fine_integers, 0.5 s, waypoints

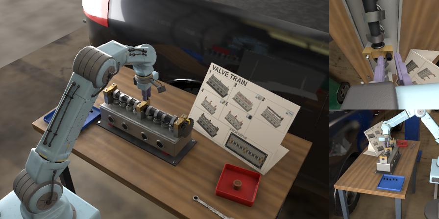R 614 17 195, 0 -1 -100, 99 11 0, 21. Base. Camera -224 -666 1030, 63 44 -64, 57 -82 0
61363,1675,19466,20943,23288,-109,2109,0,0,0

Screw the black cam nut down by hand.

61756,1440,19473,16818,26499,-50,2108,1,-9,-3
